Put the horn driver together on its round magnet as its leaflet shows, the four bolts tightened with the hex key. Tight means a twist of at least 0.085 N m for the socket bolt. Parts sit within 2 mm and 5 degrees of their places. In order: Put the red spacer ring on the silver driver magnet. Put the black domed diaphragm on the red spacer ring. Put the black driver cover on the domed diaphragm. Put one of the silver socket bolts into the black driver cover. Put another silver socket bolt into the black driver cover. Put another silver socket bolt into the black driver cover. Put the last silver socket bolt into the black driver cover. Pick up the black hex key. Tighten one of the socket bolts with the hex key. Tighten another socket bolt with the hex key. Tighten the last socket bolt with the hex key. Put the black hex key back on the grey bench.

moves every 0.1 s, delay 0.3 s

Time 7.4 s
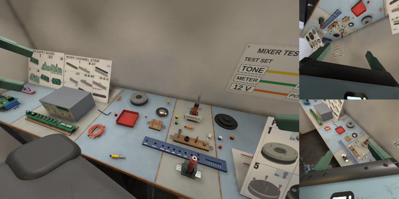C539 R553528285460561568571473565110e626548225 L433529312562563546468467589105e361560271 E530538

L500524514497503516500
L500525515496503517500
L500527516496503518500
L500527516497503518500e505491518
L499528515497504518500e506493518
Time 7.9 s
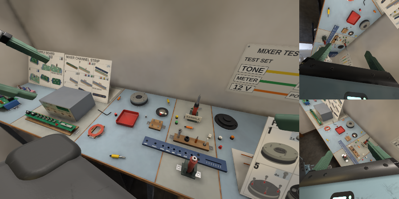C539 R553528285460561568571473565110e626548225 L433538317549576542489458590104e362556275 E530538

L499531515497504518500
L499535516497503518500
L499537516498503518500
L498540516497504518500
L498542516497504518500
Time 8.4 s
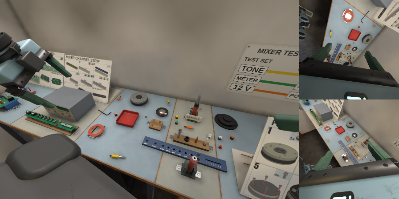C539 R553528285460561568571473565110e626548225 L433552325526590534508463593104e364551284 E530538

L498545516497504518500
L499548516497504517500
L499549515498503517500
L498549515498503517500
L498548515498503516500
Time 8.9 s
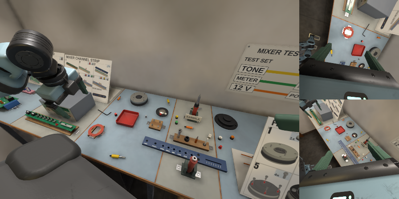C539 R553528285460561568571473565110e626548225 L432577335492596527527476593104e369548292 E530538

L499549515497503516500
L499544514497503515500e522510526
L499538512498503513500
L500528509499503510500
L500520505499502507500
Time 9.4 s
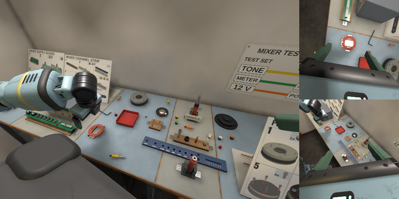C539 R553528285460561568571473565110e626548225 L432602343467591524537489592104e378552306 E530538

L500510503
hold
L500500500500500500500
L500500500
hold
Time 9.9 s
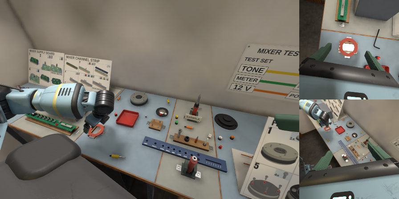C539 R553528285460561568571473565110e626548225 L432619348450584523542500591104e386557314 E530538

L497506501
L494514503
L492521504
L491524505
L492521504
L494516503
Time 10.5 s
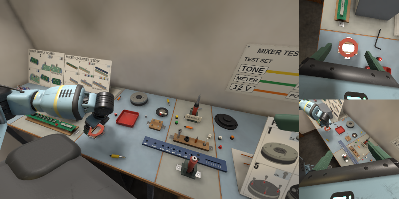C539 R553528285460561568571473565110e626548225 L430622349450584523542501591104e386557314 E530538

L495512503
L496511502
L497507501
hold
hold
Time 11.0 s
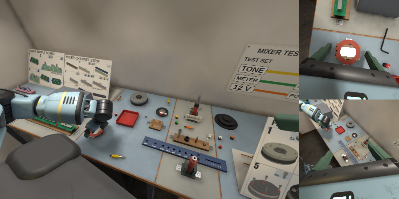C539 R553528285460561568571473565110e626548225 L427632351450584523542501591104e386560313 E530538

L500500500501500500472
hold
hold
hold
hold
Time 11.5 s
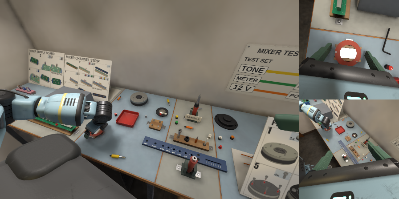C539 R553528285460561568571473565110e626548225 L426634351451584523542500591099e385560313 E530538

hold
L500490500
L502479501499501500500
L510473509499504500500
L519473519500508500500
L528477529500512500500e518495516
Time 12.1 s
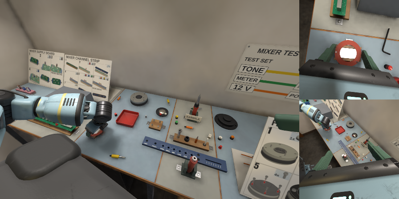C539 R553528285460561568571473565110e626548225 L426632351450584523542500591080e385560313 E530538

L535481535500516500500
R500500500 L538485538501517500500
L539490539501517500500
L539493539501518500500
L540494539500518500500
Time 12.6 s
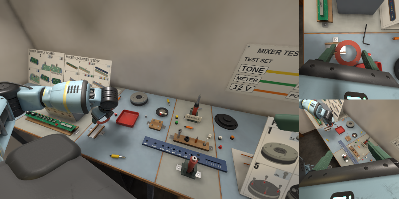C539 R553528285460561568571473565110e626548225 L437619363456584531558501581080e391557318 E530538

L540495539500518500500e530497515
L541497540501518500500e531497514
L540500539501518499500e530500512
L539505537500518499500e530503510
L535506534501516500500
